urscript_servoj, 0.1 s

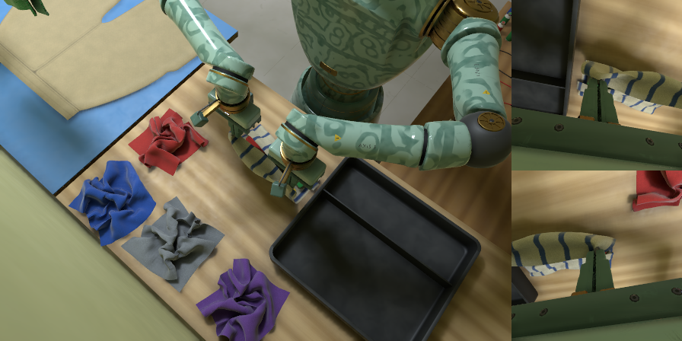R joints 112 15 -97 88 131 -102 104, 522 -22 123, -2 2 -100, 0 -100 -2, 2. L joints 118 33 -105 97 132 -99 91, 536 154 124, -2 1 -100, -1 -100 -1, 2. Torso joints 214. Base. Camera 856 304 933, -32 -26 -91, -65 76 1
servoj([1.9492, 0.2560, -1.6861, 1.5385, 2.2852, -1.7859, 1.8232]) # right
rq_move(251) # right
servoj([2.0516, 0.5776, -1.8275, 1.6869, 2.2984, -1.7356, 1.5938]) # left
rq_move(251) # left
set_torso([0.214])
set_base([0.000, 0.000, 0.0000])

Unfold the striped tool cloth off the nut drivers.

servoj([1.9212, 0.2162, -1.6784, 1.4048, 2.2885, -1.8076, 1.7435]) # right
rq_move(255) # right
servoj([2.0184, 0.5294, -1.8193, 1.5544, 2.3129, -1.7551, 1.5220]) # left
rq_move(255) # left
set_base([0.000, 0.000, 0.0001])
